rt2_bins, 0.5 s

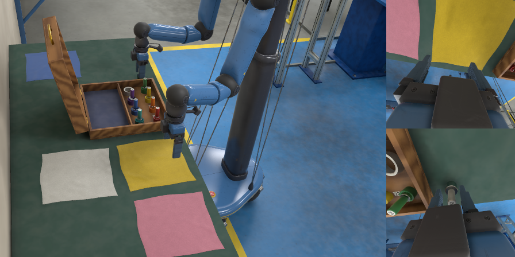R 420 -180 46, 0 0 -100, 0 -100 0, 43. L 466 435 132, 0 0 -100, 0 -100 0, 94. Base. Camera 893 1482 1162, -33 -69 -64, -93 34 11

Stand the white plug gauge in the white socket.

0 128 128 127 128 128 128 243 128 128 128 128 128 128 0 128 128 128
